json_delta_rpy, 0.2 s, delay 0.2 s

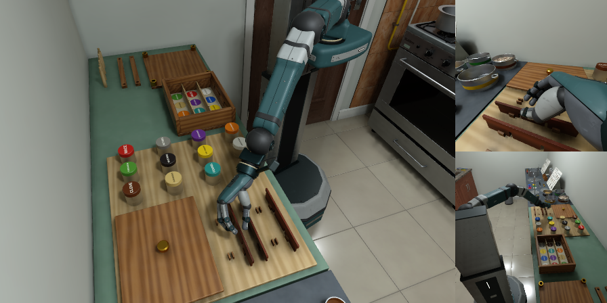R 468 -706 69, 66 -18 -73, -26 -97 0, 15, tips 15 32 125, 24 62 126, 6 62 125. Base. Camera 811 -977 767, -59 40 -70, 56 83 1

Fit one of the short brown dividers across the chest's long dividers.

{"arm": {"position": {"x": 0.3, "y": 0.3, "z": -1.9}}}
